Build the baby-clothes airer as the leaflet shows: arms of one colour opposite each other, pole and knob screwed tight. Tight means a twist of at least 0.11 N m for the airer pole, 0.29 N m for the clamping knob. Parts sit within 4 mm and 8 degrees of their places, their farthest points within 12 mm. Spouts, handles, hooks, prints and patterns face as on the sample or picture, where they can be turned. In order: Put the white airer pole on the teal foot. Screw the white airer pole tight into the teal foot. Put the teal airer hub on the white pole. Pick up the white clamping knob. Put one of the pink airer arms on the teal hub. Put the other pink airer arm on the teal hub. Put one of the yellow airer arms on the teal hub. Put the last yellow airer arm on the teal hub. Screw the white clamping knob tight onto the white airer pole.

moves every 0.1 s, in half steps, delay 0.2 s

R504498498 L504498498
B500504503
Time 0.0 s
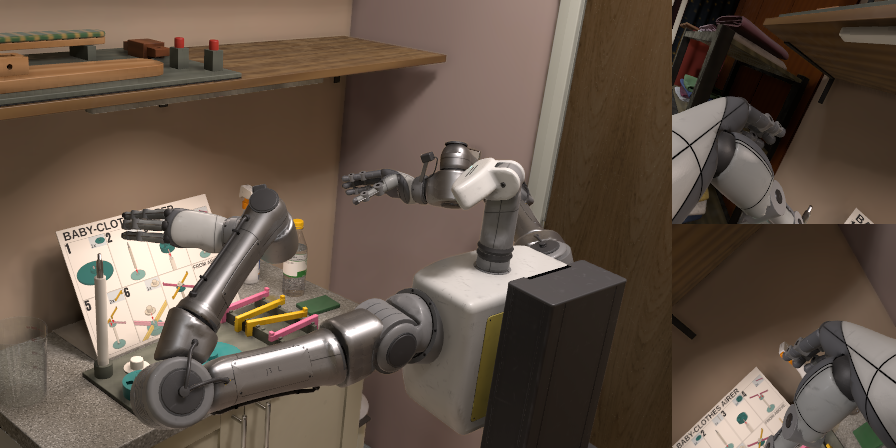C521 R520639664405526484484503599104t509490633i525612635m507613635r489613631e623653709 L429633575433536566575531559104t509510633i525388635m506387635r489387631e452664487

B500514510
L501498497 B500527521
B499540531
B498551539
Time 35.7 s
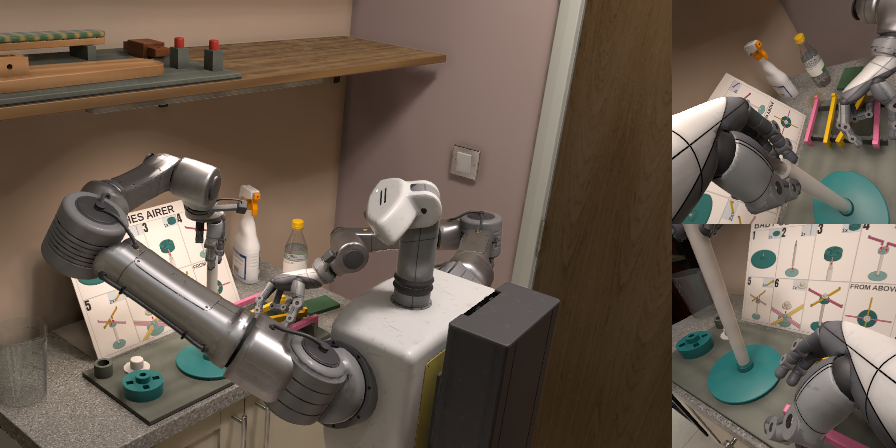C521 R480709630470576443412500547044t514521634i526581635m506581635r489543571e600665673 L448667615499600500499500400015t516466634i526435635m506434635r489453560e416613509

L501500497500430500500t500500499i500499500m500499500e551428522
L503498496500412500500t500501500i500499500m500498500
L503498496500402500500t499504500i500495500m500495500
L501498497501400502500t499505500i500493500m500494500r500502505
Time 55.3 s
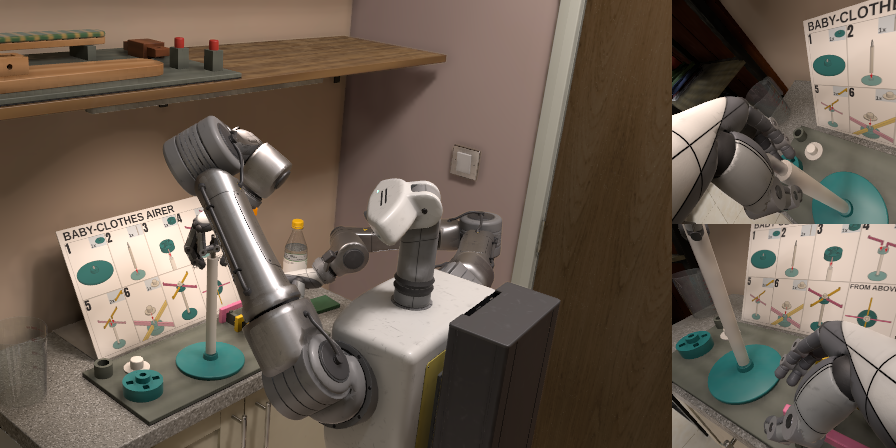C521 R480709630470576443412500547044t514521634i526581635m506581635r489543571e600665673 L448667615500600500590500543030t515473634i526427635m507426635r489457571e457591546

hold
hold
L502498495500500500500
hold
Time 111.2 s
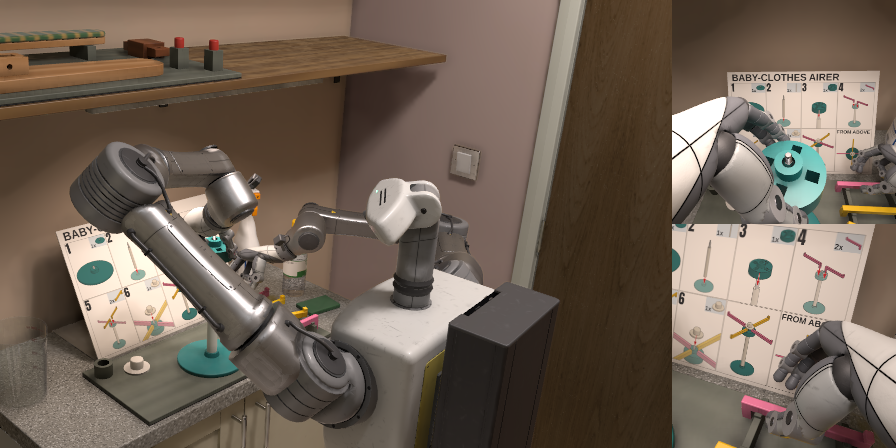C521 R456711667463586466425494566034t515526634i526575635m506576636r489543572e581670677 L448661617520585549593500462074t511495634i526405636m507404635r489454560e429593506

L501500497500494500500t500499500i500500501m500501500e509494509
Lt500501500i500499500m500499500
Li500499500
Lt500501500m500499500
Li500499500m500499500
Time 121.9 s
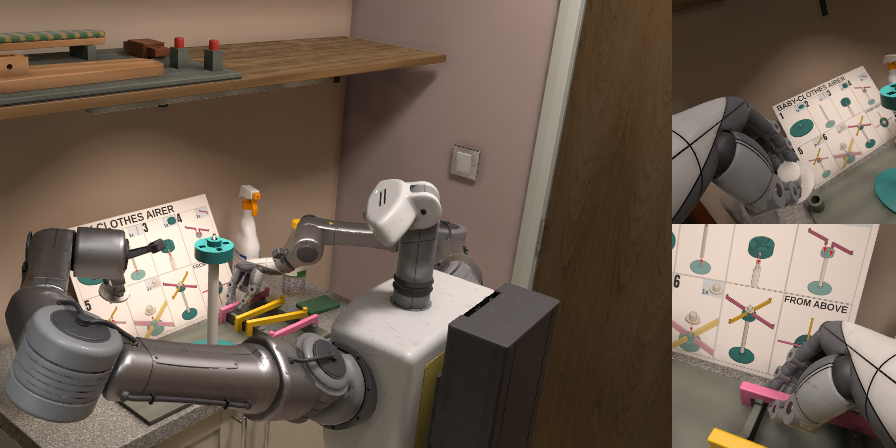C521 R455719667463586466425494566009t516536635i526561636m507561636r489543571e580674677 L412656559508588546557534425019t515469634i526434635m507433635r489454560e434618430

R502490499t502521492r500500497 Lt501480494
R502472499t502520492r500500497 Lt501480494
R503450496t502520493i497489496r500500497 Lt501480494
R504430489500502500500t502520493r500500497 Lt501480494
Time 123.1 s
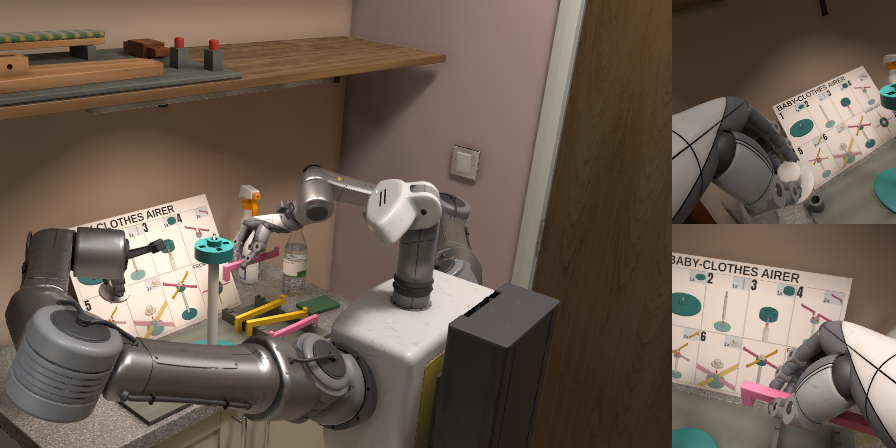C521 R460681654460588472434494575006t517539634i525561636m506561635r489545561e578655678 L412656559508588546557534425019t515469634i526434635m507433635r489454560e434618430

R516400450501512497500t501520493 Lt501480494
R517400452501512497500t501520493 Lt501480494
R514402447501512497500t501520493 Lt501480494
R508408438503512496500t501520493 Lt501480494
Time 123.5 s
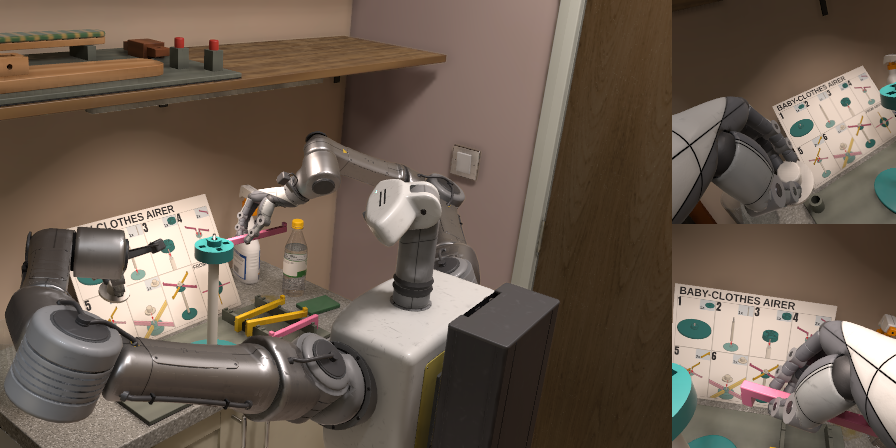C521 R462663646460588476440494580006t517539634i525561636m506561635r489547560e573647677 L412656559508588546557534425019t515469634i526434635m507433635r489454560e434618430

R502424430503512496500t501520492 Lt501480494
R499446425501508497500t501520492 Lt501480494
R499476438500504500500t501520492 Lt501480494
R500506464t500519493 Lt501480494
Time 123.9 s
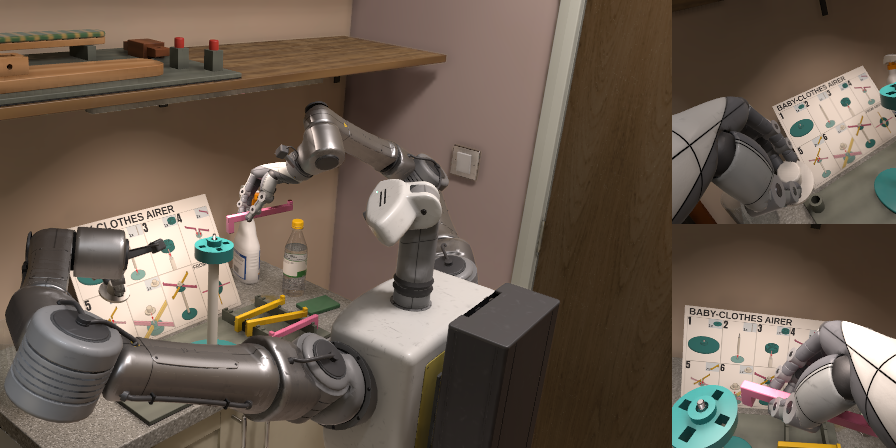C521 R463645631459589481447494585006t517539634i525561636m506561635r489547560e558632674 L412656559508588546557534425019t515469634i526434635m507433635r489454560e434618430

R503518488t500519493 Lt500480494
R504512498t500519493 Lt500480494
Rt500519493 Lt500480494
Rt500519493 Lt500480494
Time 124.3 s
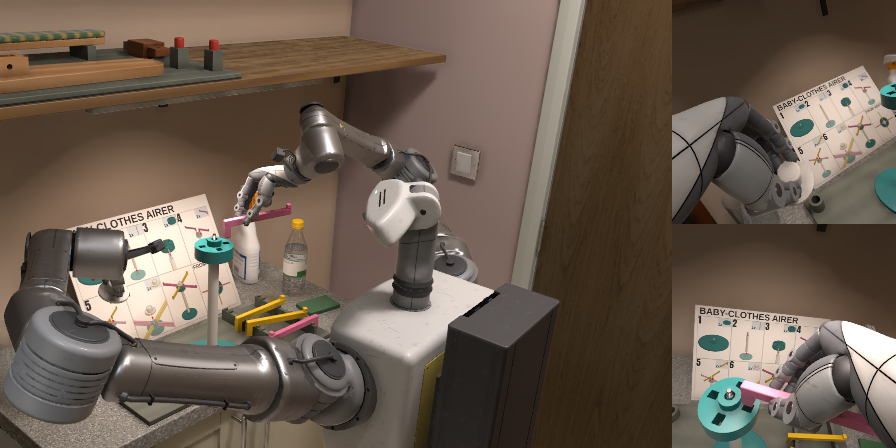C521 R463647626459589481448494585006t517539634i525561636m506561635r489547560e554631673 L412656559508588546557534425019t515469634i526434635m507433635r489454560e434618430

Rt500519493 Lt500480494
R503502501498500501500t500519493 Lt500480494
R503506501496500502500t500519493 Lt500480494
R503508501496500502500t500519493 Lt500480494
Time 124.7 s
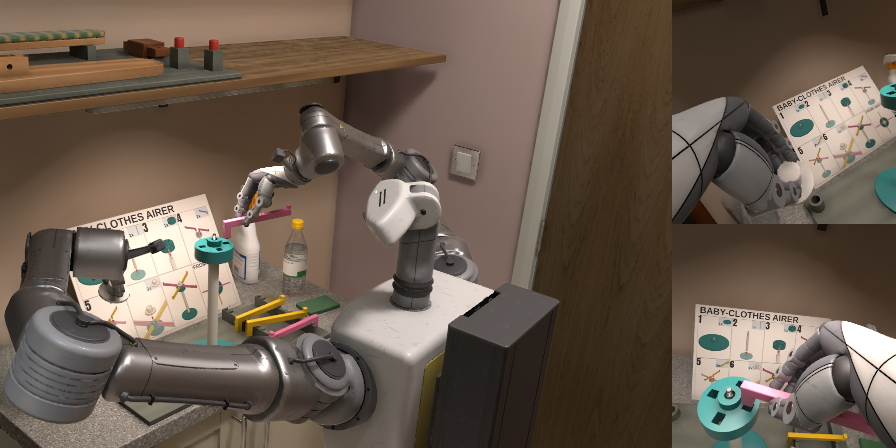C521 R463647626459589481447494585006t517539634i525561636m506561635r489547560e554632673 L412656559508588546557534425019t515469634i526434635m507433635r489454560e434618430

R504508500t500519493 Lt500480494
R504510500t500519493 Lt500480494
R504510498t500519493 Lt500480494
R502512499t500519493 Lt500480494
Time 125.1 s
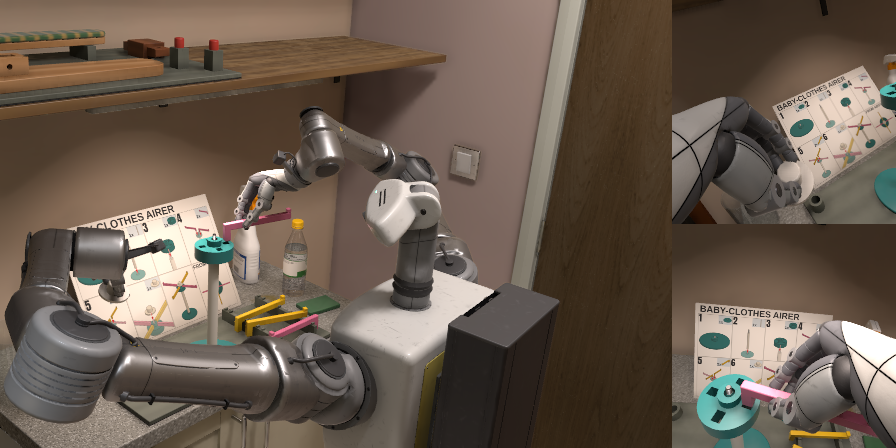C521 R463649627458588479447495585006t517539634i525561636m506561635r489547560e555633674 L412656559508588546557534425019t515469634i526434635m507433635r489454560e434618430

R502512499t499519493 Lt500480494
R502510499t499519493e501504502 Lt500480494
R502504499t499519493e502496499 Lt500480494
Rt499519493e503498501 Lt500480494
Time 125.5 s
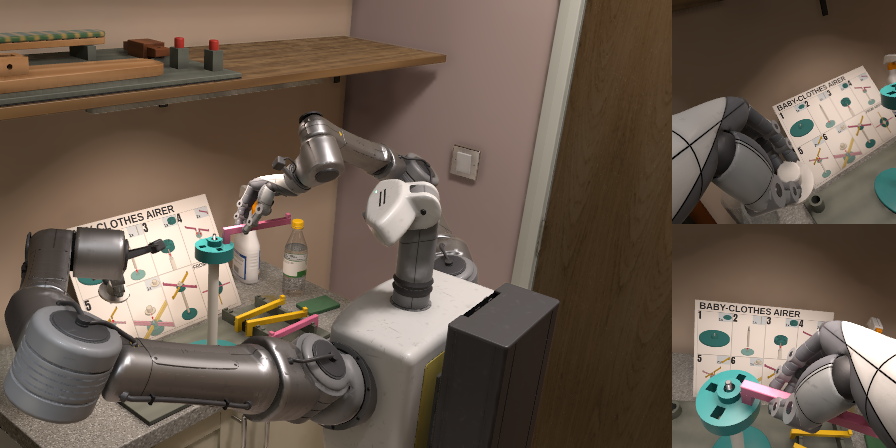C521 R463652626458588479447495585006t517539634i525561636m506561635r489547560e555634674 L412656559508588546557534425019t515469634i526434635m507433635r489454560e434618430

Rt499519493 Lt500480494
Rt499519493 Lt500480494
Rt499519493 Lt500480494
Rt499519493 Lt500480494
R504498500t499519493 Lt500480494
Rt499519493 Lt500480494
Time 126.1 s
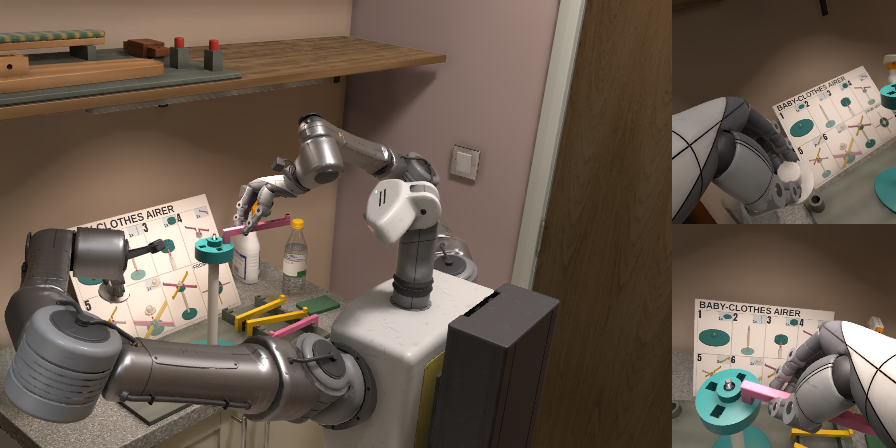C521 R463652626458588479447495585006t517539634i525561636m506561635r489547560e556634674 L412656559508588546557534425019t515469634i526434635m507433635r489454560e434618430

Rt499519493 Lt500480494
Rt499519493 Lt500480494
Rt498519493 Lt500480494
R504500500t498519493 Lt500480494
R504506500t498519493 Lt500480494
R503514501498498501500t498519492 Lt500480494
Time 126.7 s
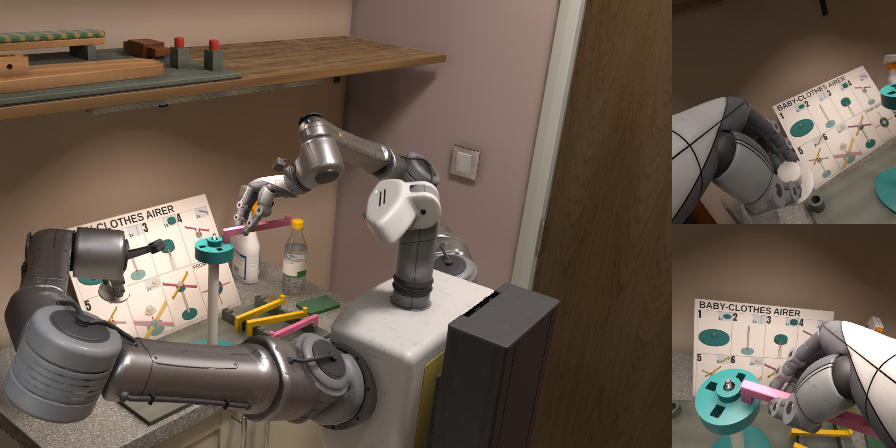C521 R463652627458588479447495585006t517539634i525561636m506561635r489547560e556634674 L412656559508588546557534425019t515469634i526434635m507433635r489454560e434618430

R503520501497498504500t498519493 Lt500480494
R505518502t498519493 Lt500480494
R506510499499500503500t498519493 Lt500480494
R504502498t498519493 Lt500480494
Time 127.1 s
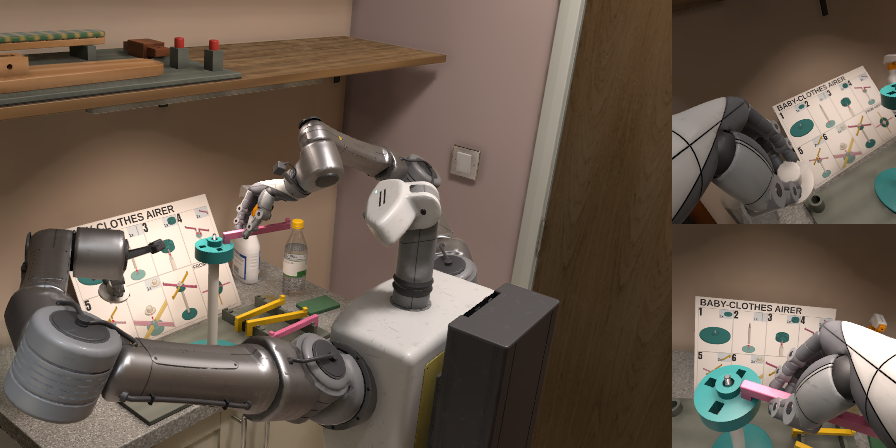C521 R463655627458588478447496585006t517539634i525561636m506561635r489547560e557636675 L412656559508588546557534425019t515469634i526434635m507433635r489454560e434618430

Rt498519493 Lt500480494
Rt498519493 Lt500480494
Rt498515495i499492497m500494497 Lt500480494
R504500498500502500500t499505498i500497499m500498499 Lt500480494
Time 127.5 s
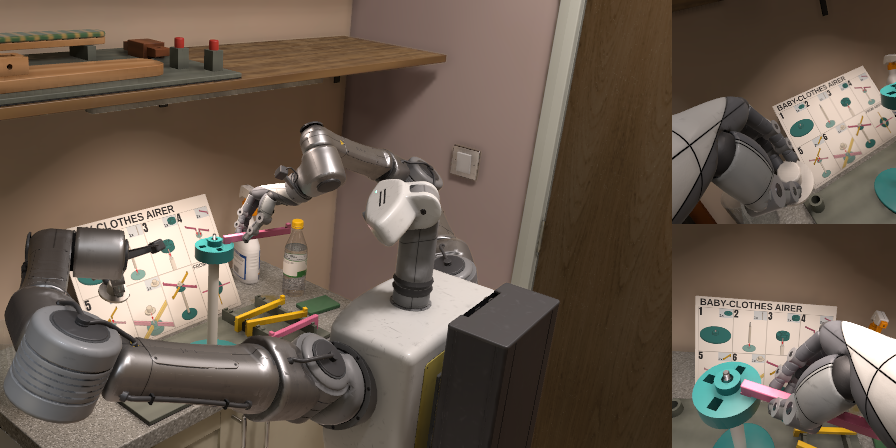C521 R463656627457587478447495585006t517539634i525561636m506561635r489547560e558637675 L412656559508588546557534425019t515469634i526434635m507433635r489454560e434618430

R505498497500504500500t500499500i500501500m500501500 Lt500480494
Lt500480494
R504498498i499501500m500501500 Lt500480494
Rt500499500i500501500m500501500 Lt500480494
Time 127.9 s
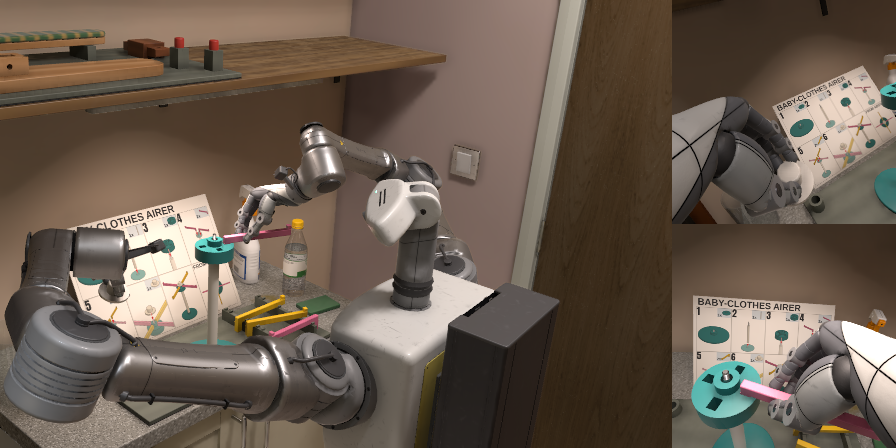C521 R463656626456587478448495586010t516537634i526562636m507562635r489547560e558636675 L412656559508588546557534425019t515469634i526434635m507433635r489454560e434618430

R502496499t500498500i500503500m500503500 Lt500480494m500507497
R502482499t499493500i500509500m500507500r500499503 Lt500480494
R507464501t498491500i500510500m500510500r500499506 Lt500480494
R529456515500496500500t498491500i500510500m500510500 Lt500480494
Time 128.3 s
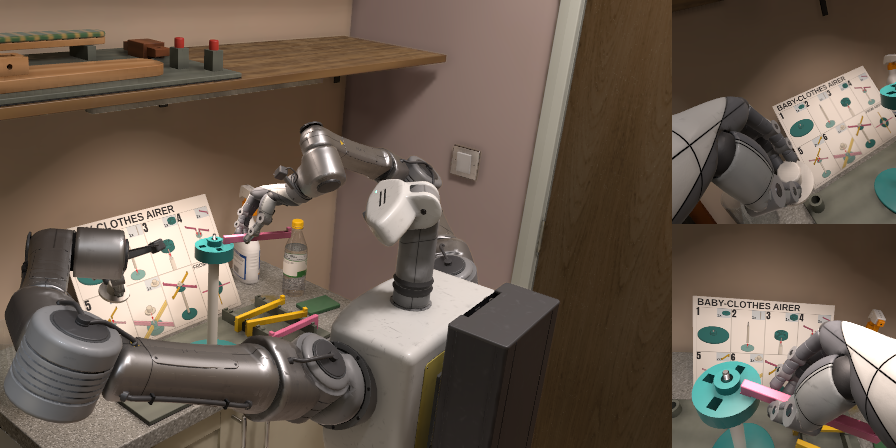C521 R463655626456587478448496586015t516534634i525566636m507566635r489547561e557636675 L412656559508588546557534425019t515469634i526434635m507433635r489454560e434618430

R552454530500492500500t499495500r500499506 Lt500480494
R576460543500490500500r500498505 Lt500480494
R590470552502488499500r500498504 Lt500480493i497511496
R594486557502486499500 Lt500480493
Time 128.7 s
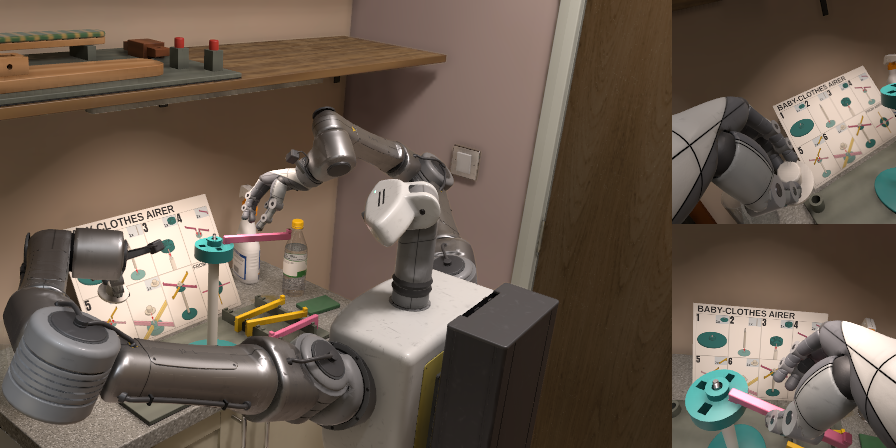C521 R472646631457587476445496583033t515526634i525576636m507575635r489545569e570634675 L412656558508588546557534425019t515469634i526434635m507432635r489454560e434618430

R591504558500486500500r500500501 Lt500480494
R578534556499488503500r500500501 Lt500480494
R564562549499492503500 Lt500480494
R545586538498492501500 Lt500480494
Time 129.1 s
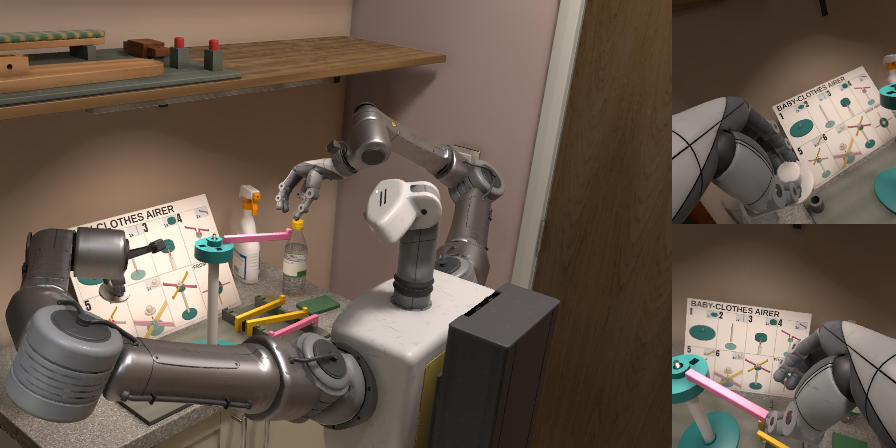C521 R488646642459587474438495578034t515526634i525576636m507575635r489544571e594635672 L412656559508588546557534425020t515469634i525433635m507433635r489454560e434618430

R527600524498492501500 Lt500480494
R513606514498492501500 Lt500480494
R508610507500492500500 Lt500480494
R506610504500490500500 Lt500480494
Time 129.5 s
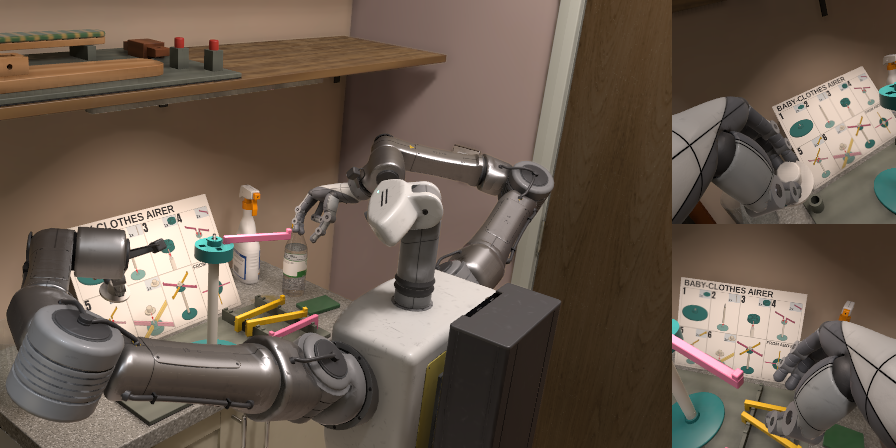C521 R496664649460587470433495574034t515526634i525576636m507575635r489544571e618630659 L412656559508588546557534425020t515469634i525434635m507433635r489454560e434618430

R506610504500490500500 Lt500480494i499511497
R508608503500492500500 Lt499480494
R506606504502492499500 Lt499480494
R505598502503492501500 Lt499480494
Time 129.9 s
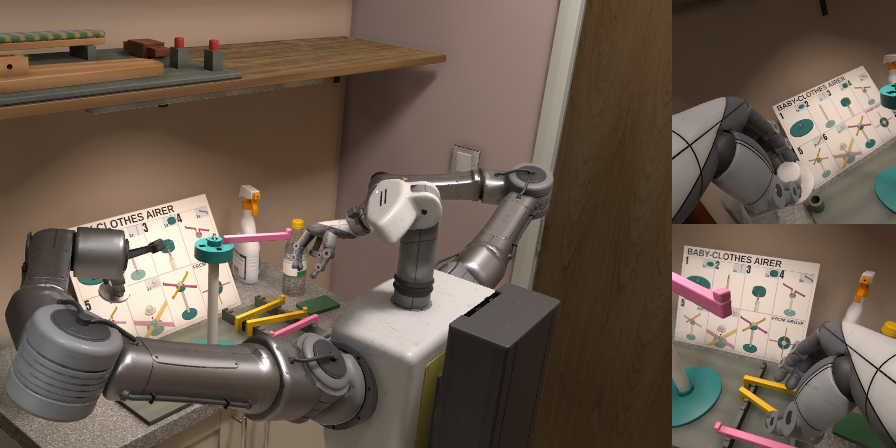C521 R497687650462587468428495570034t515526634i525576636m507575635r489544571e620631658 L412656559508588546557534425020t515469634i525433636m507433635r489454560e434618431

R504586500 Lt499480494i498511496
R504564500500498500500 Lt499480494
R502544499 Lt499480494
R502522499 Lt499480494
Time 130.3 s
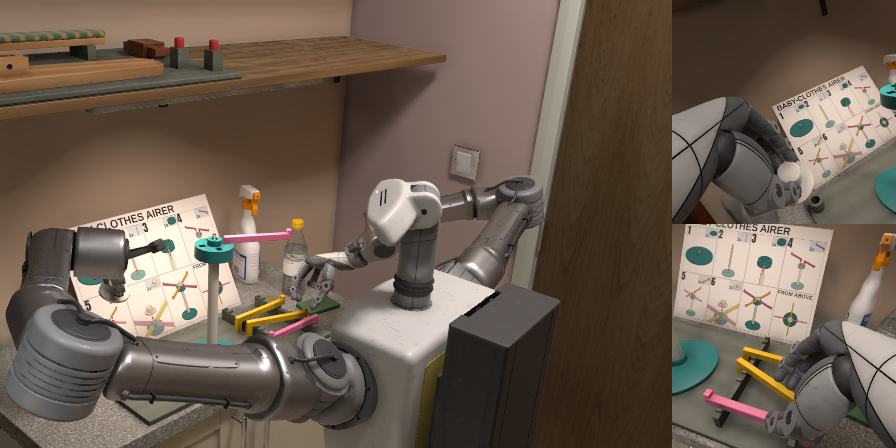C521 R498708650463587466425494566034t515526634i525576636m507575635r489544571e618640663 L412656559508588546557534425019t515469634i526434636m507433635r489454560e434618431

Lt499480493
Lt499480493
Lt499480494
Lt499480494
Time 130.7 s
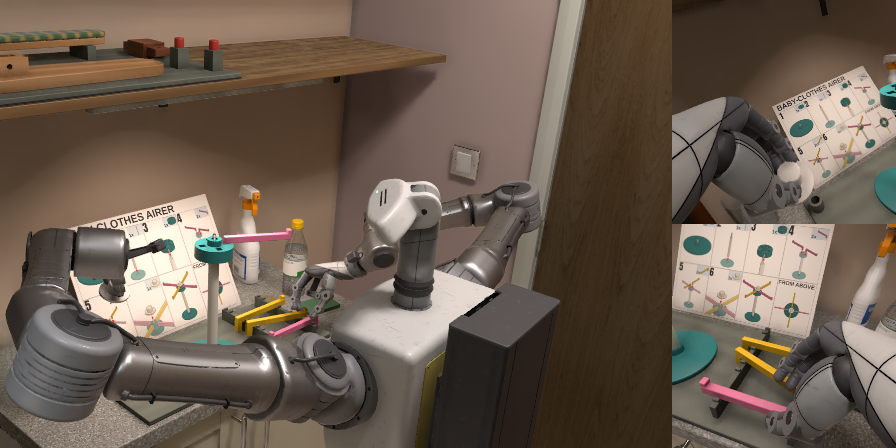C521 R498711650464587466425494566034t515526634i525576636m507575635r489544571e617642664 L412656559508588546557534425019t515469634i526434635m507433635r489454560e434618431

Lt499480494
R502504499t501503500i500495500m500496500 Lt499480494
R499512498t501505500i500494500m500495500e492506506 Lt499480494
R499522498m500495500 Lt499480494
R499528498t500502500m500499500 L502498499t499480494
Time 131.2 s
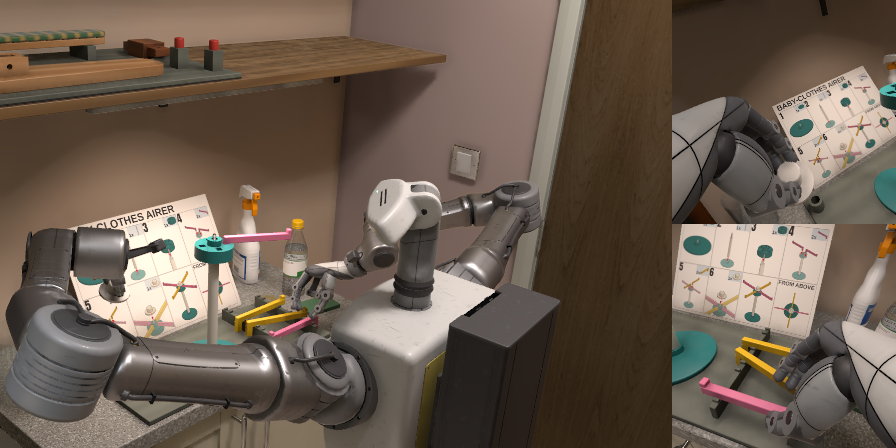C521 R498711650464587466425494566033t515526634i525575636m507575635r489544571e617643664 L412656559508588546557534425019t515469634i526434635m507433635r489454560e434618431

R500530500t501508498i500495498m500496498r500500498 Lt499480494
R500526500t500501500i500499500m500499500r499500500 Lt499480494
R502516499t500505499i500497499m500497499r500500499 Lt499480494
Rt500509497i499495499m500496499r500500497 Lt499480494
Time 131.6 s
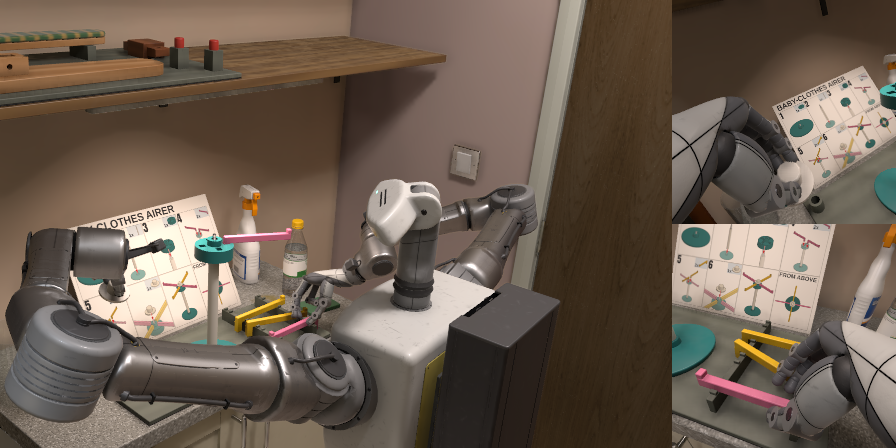C521 R497717650463587466425494566019t516533633i525568635m507569634r489544570e615646665 L412656559508588546557534425019t515469634i526434635m507433635r489454560e434618431

Rt500498500i500502500m499502501r500500501 Lt499480494
Rt499495501m499503502 Lt499480494
Ri501505501m499505503 Lt499480494
R502510499m499505503 Lt499480494
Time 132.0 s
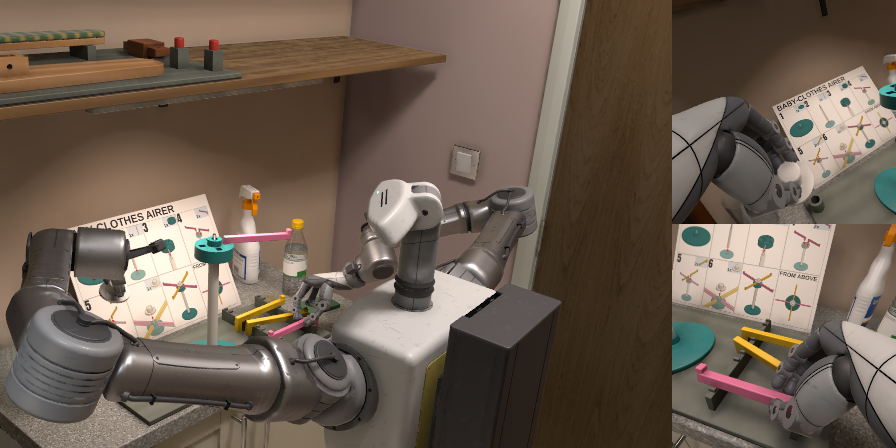C521 R497717650463587467425493566011t517539632i525565634m508566633r489544569e615646665 L412656558508588546557534425019t515469634i526434635m507433635r489454560e434618431

Rm499505503 Lt499480494
Lt499480494
Lt499480494
Lt499480494
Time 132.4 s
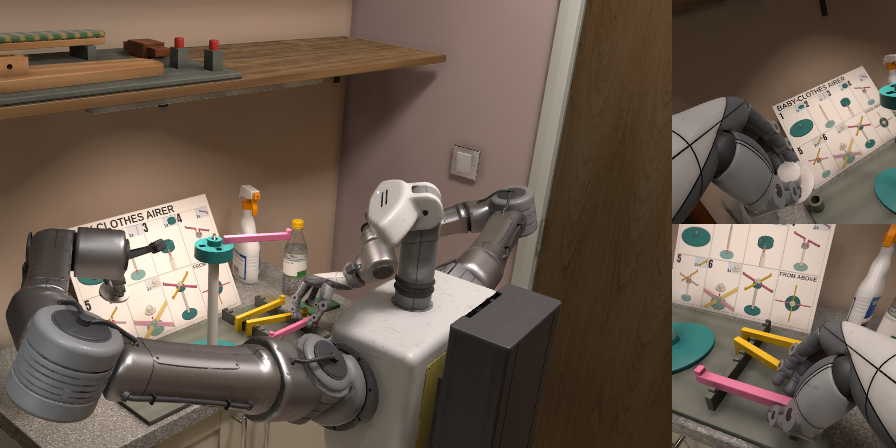C521 R498717651463587468425492566022t515531634i526570635m507569635r489544572e616646665 L412656559508588546557534425019t515469634i526434635m507433635r489454560e434618431

Rt500503500i500497500m499497500 Lt499480494
Rt501504500i500495500m499495500 Lt499480494
Lt499480494
Rt501503500i500495500m499496500 Lt499480494
Rt500503500i500495500m500496500 Lt499480494
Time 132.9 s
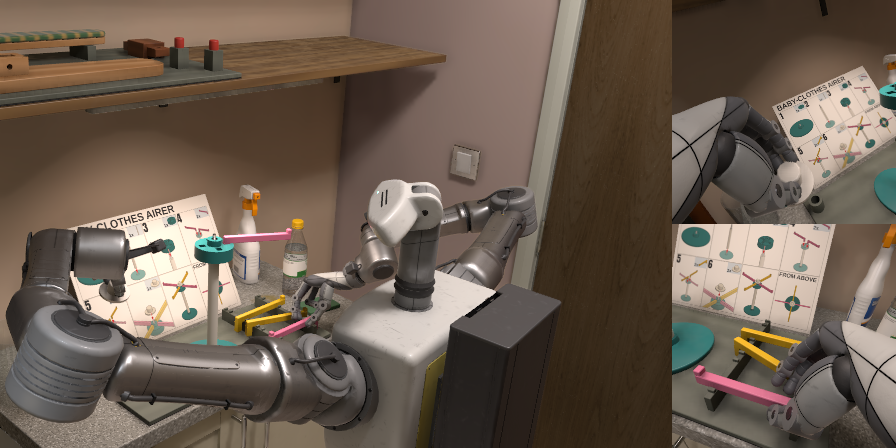C521 R497717651462587468425492566016t516534634i526566635m507566635r489544572e615646665 L412656559508588546557534425019t515469634i526434635m507433635r489454560e434618431

Ri500495500 Lt499480494
Rt500503500i500495500m499496500 Lt499480494
Rt500499500i500498500m499501500 Lt499480494
Rt501508498i499495498m499499499r500500499 Lt499480494
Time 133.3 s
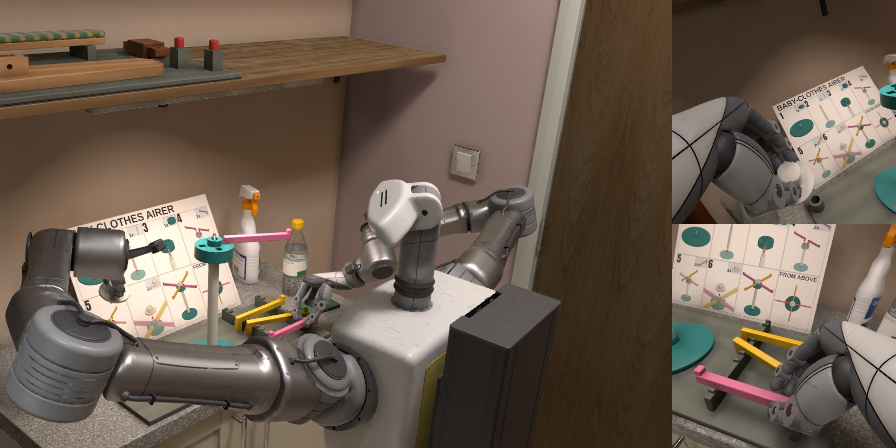C521 R497718651463587467425493566009t516536634i526562636m507562635r489544572e615647666 L412656559508588546557534425019t515469634i526434635m507433635r489454560e434618431

Rt502516495i498493497m499496498r500500497 Lt499480494
Rt502522492i497490496m499493497 Lt499480494
Rt502520492r500500497 Lt499480494
R502488499t502520493i498489496m500493497r500500497 Lt499480494
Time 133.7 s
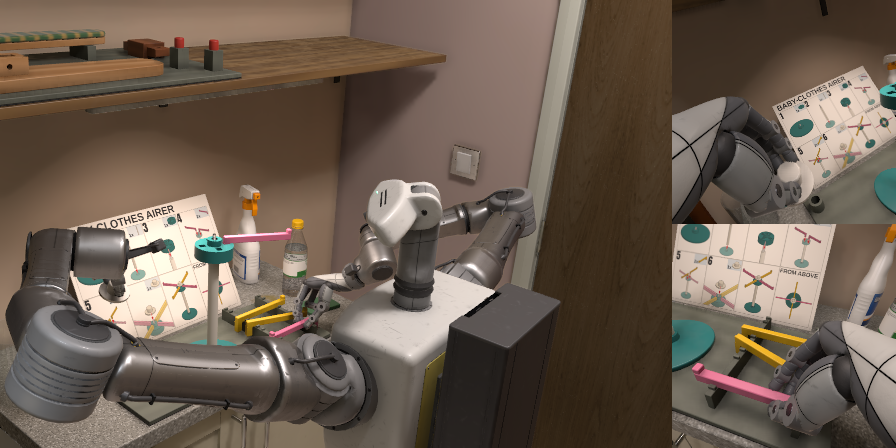C521 R497718650463587467425494566007t516538634i526561635m507561634r489544570e615647666 L412656559508588546557534425019t515469634i526434635m507433635r489454560e434618431

R502472499t501520493r500500497 Lt499480494
R501446497t501519493i498488495r500500497 Lt499480494
R503422492t501516494i498490496m499494497r500501497 Lt499480494
R504404485t500513496i498492497m499495498r500501497 Lt499480494
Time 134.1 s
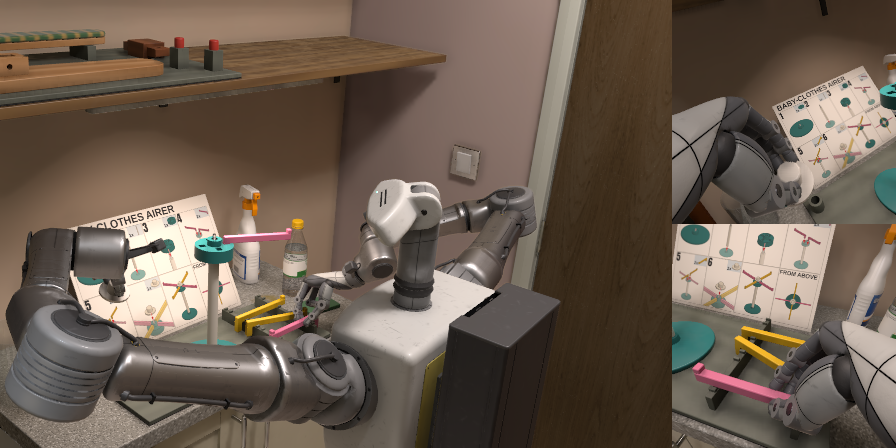C521 R497716650464587467425494566006t517538634i526561636m507561634r489544566e616646665 L412656559508588546557534425019t515469634i526434635m507433635r489454560e434618431

R507394477498502501500t501515495i498491497m499494498r500501497 Lt499480494
R507390472t501518494i497490496m500493497r500501497 Lt499480494
R507390472499502503500t501520493i497489496m500492497 Lt499480494
R505390473499502503500t501520493r500501498 Lt499480494
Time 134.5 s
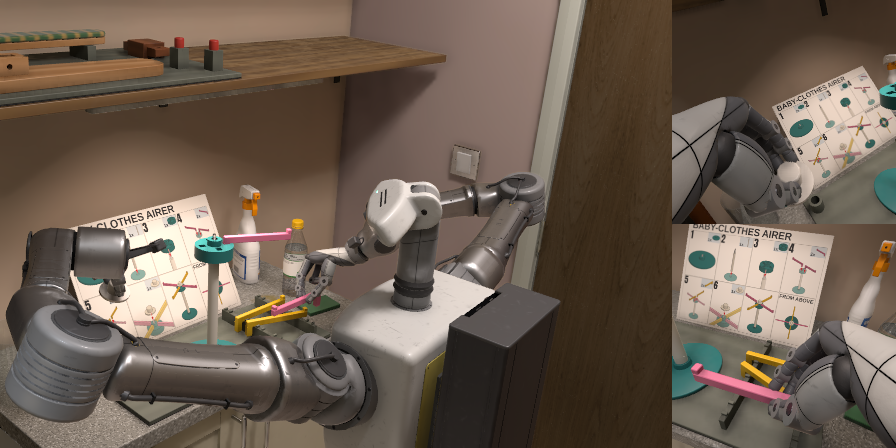C521 R498698648463587467426494567007t516538634i526560635m506561634r489545563e619635661 L412656559508588546557534425019t515469634i526434635m507433635r489454560e434618431

R507390472t501520493r500501499 Lt499480494
R507388472496502502500t501519493i498488495 Lt499480494
R507388472t501519493m499492496r500501500 Lt499480494
R502390472496502502500t501519493 Lt499480494
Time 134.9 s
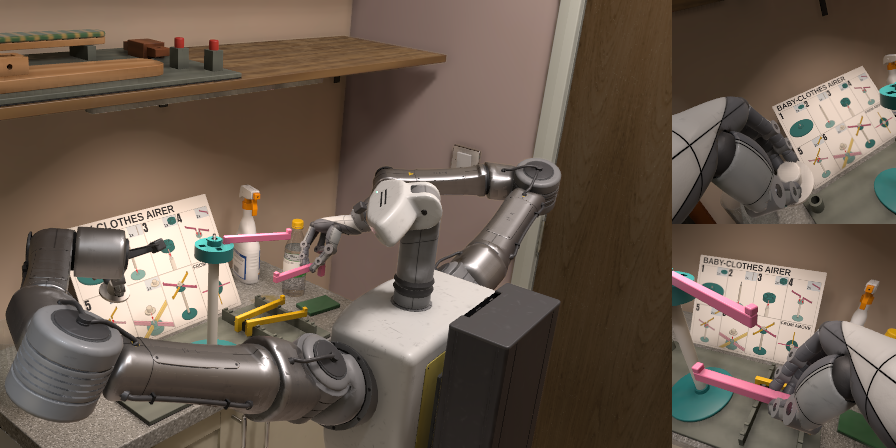C521 R499676643462586467427494568006t517538634i525561636m507561635r489546560e623626654 L412656559508588546557534425019t515469634i526434635m507433635r489454560e434618431

R495392471t501520493 Lt499480494
R478404468498504501500t500520493e414560584 Lt499480494
R457418465498508501500t500520493e360566606 Lt499480494
R433436462499510503500t500520493 Lt499480494
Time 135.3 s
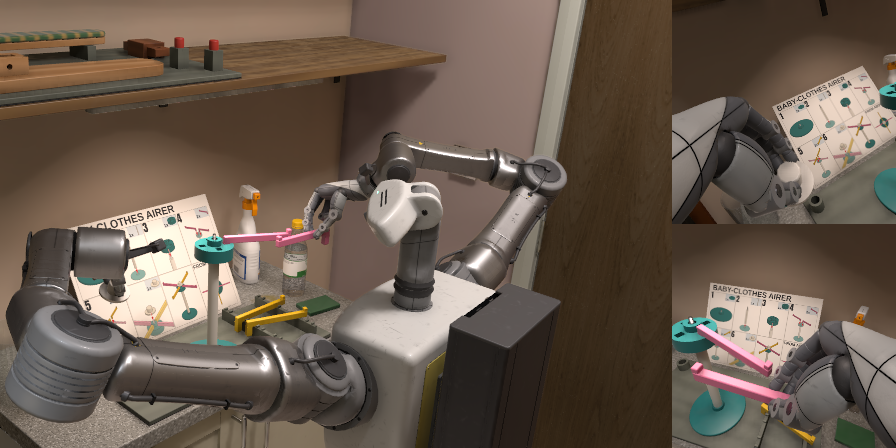C521 R499651636461586466428494570006t517538634i526560635m507560635r489547560e617630660 L412656559508588546557534425019t515469634i526434635m507433635r489454560e434618431

R412456456500510500500t500520493 Lt499480494
R400470453502512499500t500520493 Lt499480494
R395478453502512499500t500520493 Lt499480494
R396482455503512501500t500520493i498489496 Lt499480494
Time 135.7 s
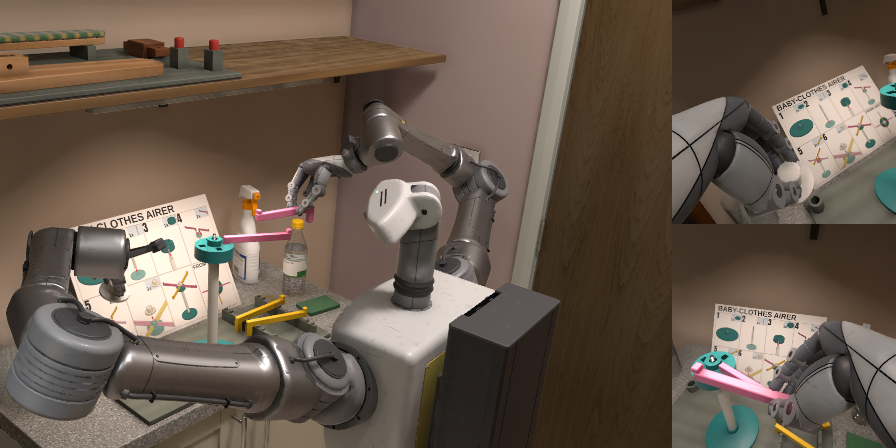C521 R487640630458585468433495574006t517538634i526560635m507560635r489547560e591634672 L412656559508588546557534425019t515469634i526434635m507433635r489454560e434618431

R397484457503512501500t500520493 Lt499480494
R395484458501514502500t500520493 Lt499480494
R393484458501514502500t500520492 Lt499480494
R396492459501512502500t500520492 Lt499480494
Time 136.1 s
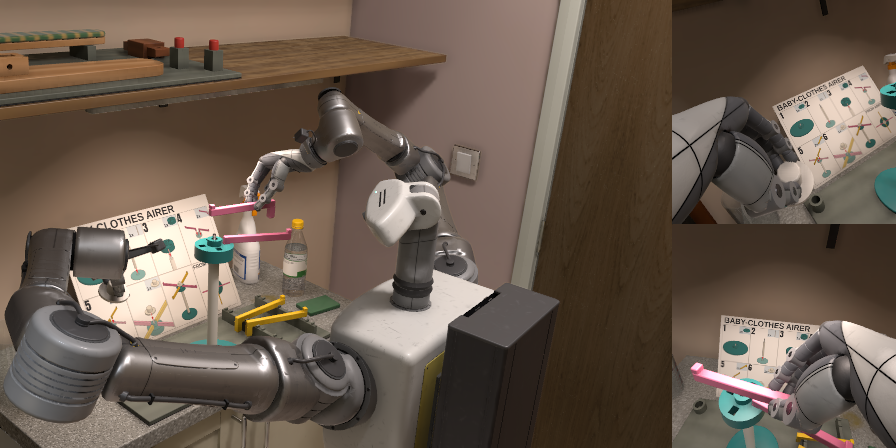C521 R466636621457586472439495579006t517538634i526560636m507560635r489547560e558629673 L412656559508588546557534425019t515469634i526434635m507433635r489454560e434618430

R399504460500512504500t500520492 Lt499480494
R411524468498512505500t500520493 Lt499480494
R433550477499510507500t500520493 Lt499480494
R460562486499508507500t500520493 Lt499480494
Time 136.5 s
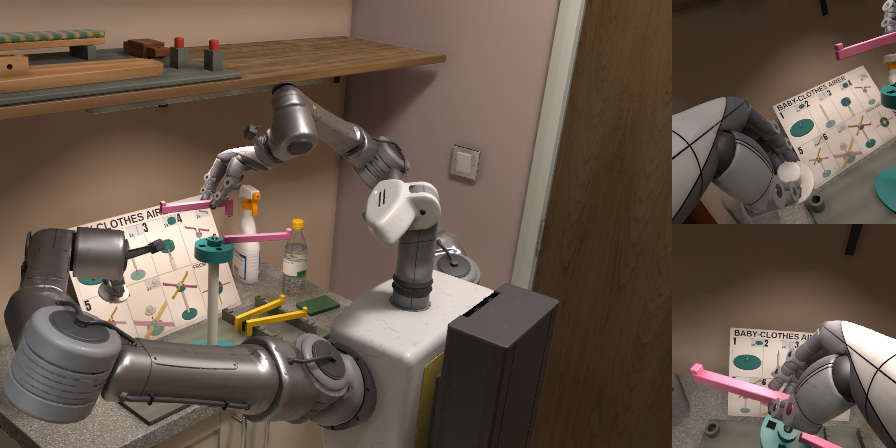C521 R444634613455586476446495584006t517538634i526560636m507561635r489547560e534623665 L412656559508588546557534425019t515469634i526434635m507433635r489454560e434618430

R484554494498504505500t500520493 Lt499480494
R497536499t499517494i497490496m500494497 Lt498480494
R503516501t499513496i497492497m500496498 Lt498480494
Rt499513496 Lt498480494
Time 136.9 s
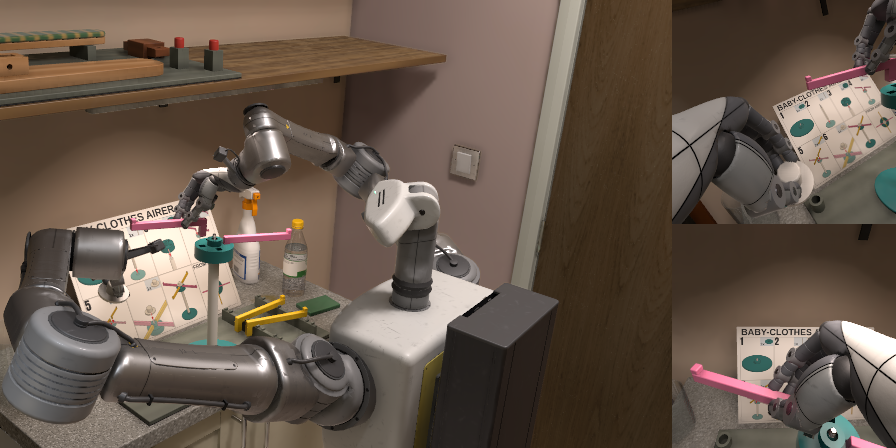C521 R434644609451584478451494587006t517538634i526560636m507560635r489547560e525627662 L412656559508588546557534425019t515469634i526434635m507433635r489454560e434618430

Rt499513496 Lt498480494
Rt499514495 Lt498480494
Rt498514495i499492497 Lt498480494
Rt498514495 Lt498480494
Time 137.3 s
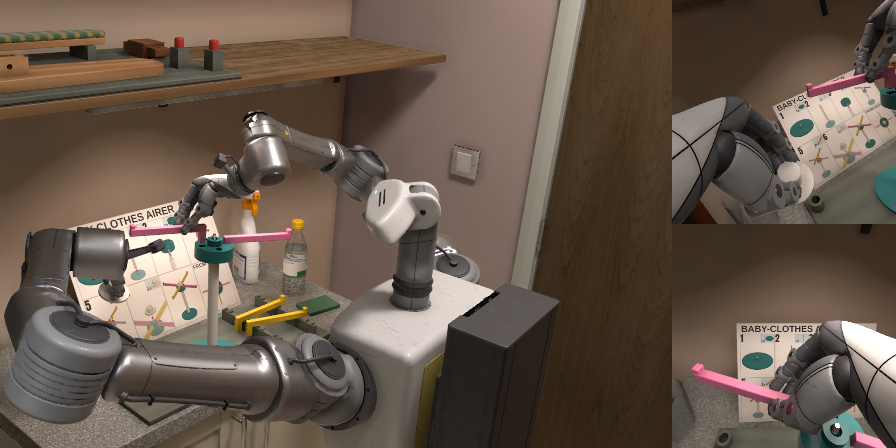C521 R434647609451584477451494587007t516538634i525560636m507561635r489547560e525629663 L412656558508588546557534425019t515469634i526434635m507433635r489454560e434618430

R504498503t498514496 Lt498480494
Rt498514496 Lt498480494
Rt498514496 Lt498480494
Rt498514495 Lt498480494
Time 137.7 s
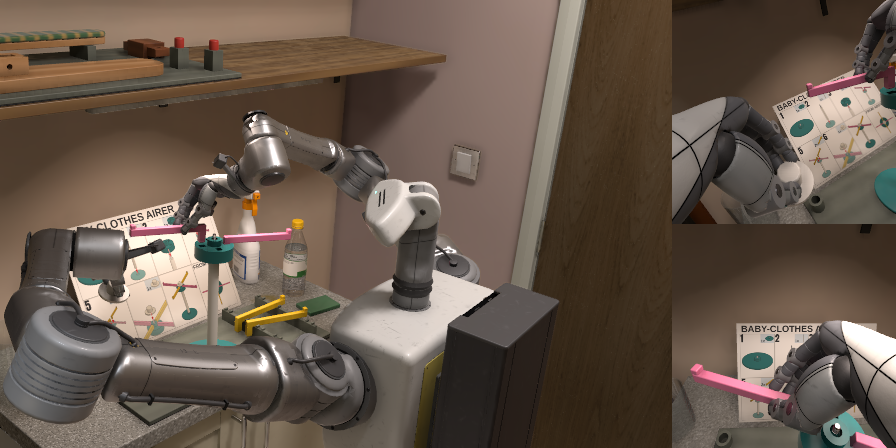C521 R434647610451584477451494587007t516538634i526560636m507561635r489547560e525629663 L412656559508588546557534425019t515469634i526434635m507433635r489454560e434618430

Rt498514495 Lt498480494
Rt498514495 Lt498480494
R504502503495502498500t498513495 Lt498480494
R504506503491504495500t498513495 Lt498480494
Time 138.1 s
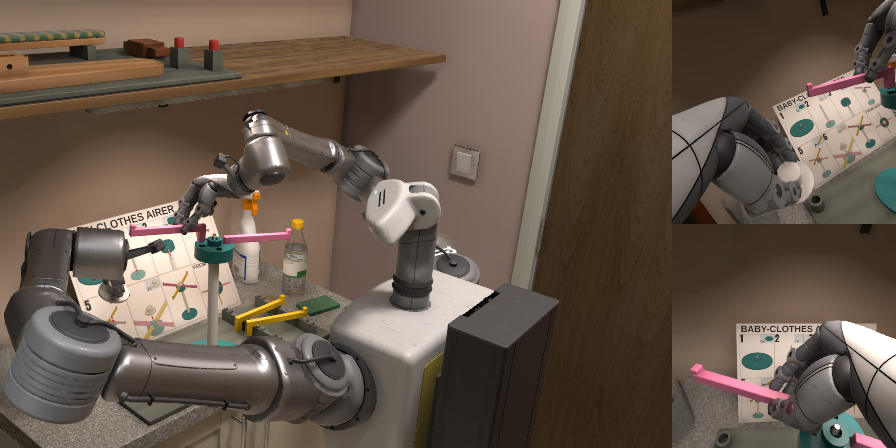C521 R434647610451584477451494587007t516538634i526560636m507561635r489547560e525629663 L412656559508588546557534425019t515469634i526434635m507433635r489454560e434618430

R504508503t498513495 Lt498480494
R503508501t498514496 Lt498480494
R504510500t498514496 Lt498480494
R504512500t498514496 Lt498480494
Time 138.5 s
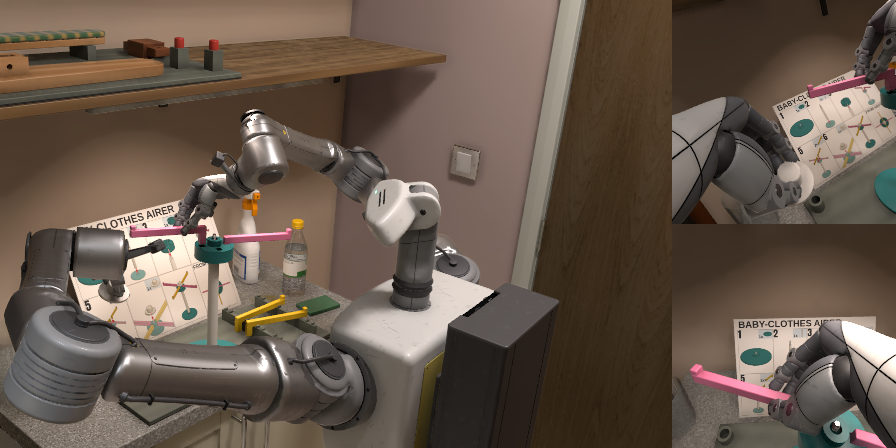C521 R434648610452584475452499588007t516538634i526560636m507561635r489547560e525630663 L412656559508588546557534425019t515469634i526434635m507433635r489454560e434618430

R504512500t498514495 Lt498480494
R504512500t497514495 Lt498480494
Rt497514495 Lt498480494
Rt497513495 Lt498480494
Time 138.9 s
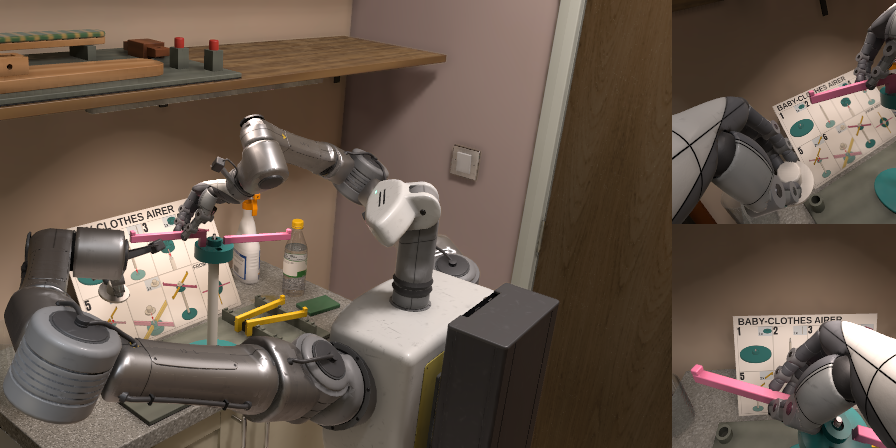C521 R434651610452584475452499588007t516538634i526560636m507561635r489547560e525631663 L412656559508588546557534425019t515469634i526434635m507433635r489454560e434618430

Rt497513495 Lt498480494
Rt497513496 Lt498480494
R503500501t497514496 Lt498480494
R503506501t497514496 Lt498480494
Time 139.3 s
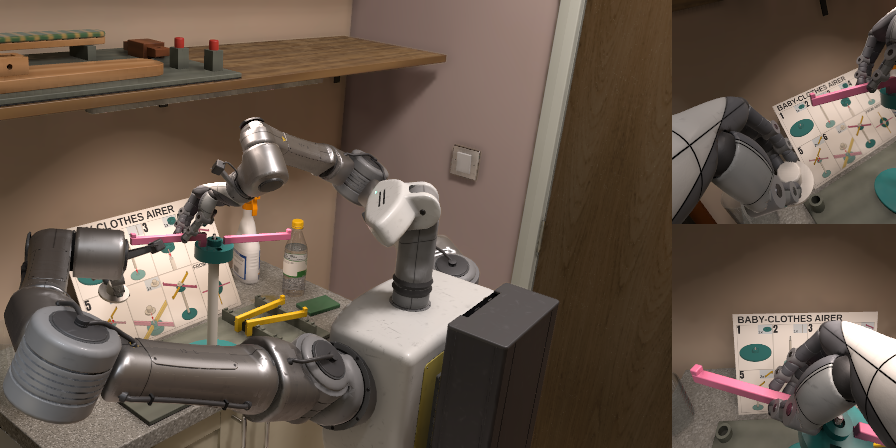C521 R434652610452584475452499588007t516538634i526560636m507561635r489547560e525632664 L412656559508588546557534425019t515469634i526434635m507433635r489454560e434618430

R504514500t497514495 Lt498480494
R503518501501502497500t497514495 Lt498480494
R502518499504502494500t497514495 Lt498480494
R501512497504500494500t497513495 Lt498480494
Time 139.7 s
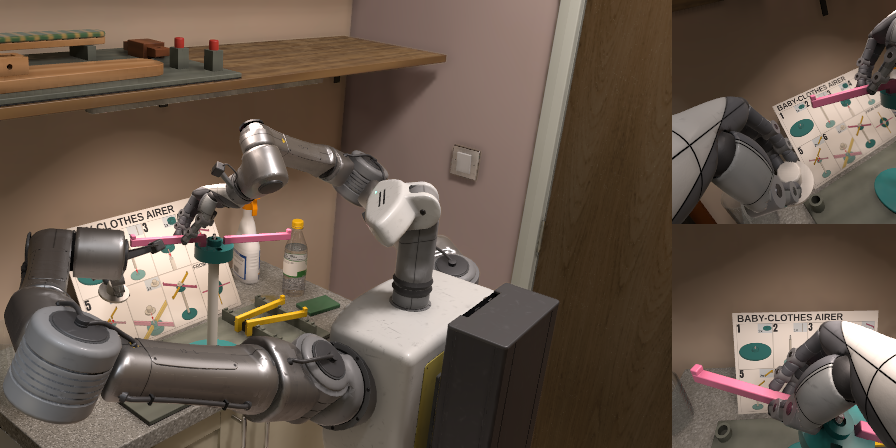C521 R434653610452584475452499588007t516538634i526560636m507561635r489547560e525632664 L412656559508588546557534425019t515469634i526434635m507433635r489454560e434618430

Rt497513496 Lt498480494
Rt497513496 Lt498480494
Rt497513496 Lt498480494
Rt497514495 Lt498480494
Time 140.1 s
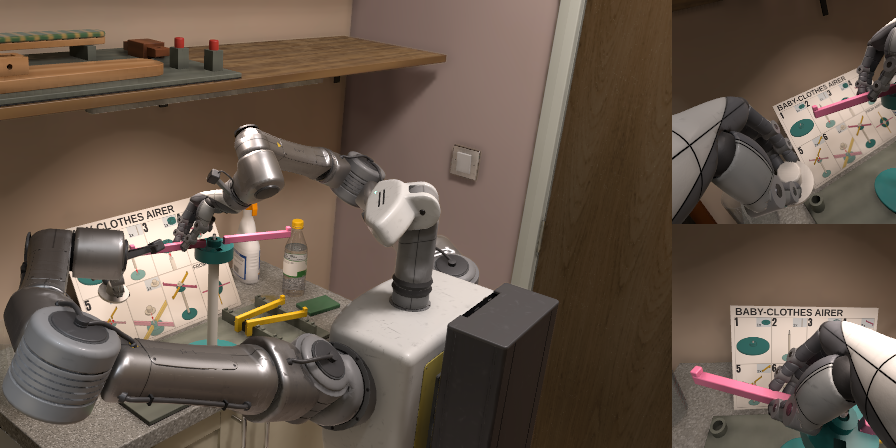C521 R434656609455586477452499588007t516538634i526560636m507561634r489547560e523633663 L412656558508588546557534425019t515469634i526434635m507433635r489454560e434618430

R503498501t497511497i499494498m499497499 Lt498480494
R502498504500504500500t499504499i500498499m500499500 Lt498480494
R502498504500508500500t500499500i500501500m500501500 Lt498480494
R500498504500512500500 Lt498480494
